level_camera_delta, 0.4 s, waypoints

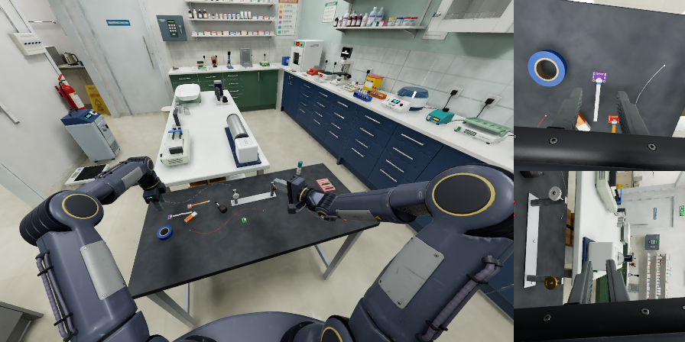R 83 481 497, -64 26 72, -18 -97 19, 16. L -437 617 504, 0 100 0, -29 0 96, 42. Base. Camera 1540, 0 64 77, 100 0 0

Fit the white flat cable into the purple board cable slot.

done
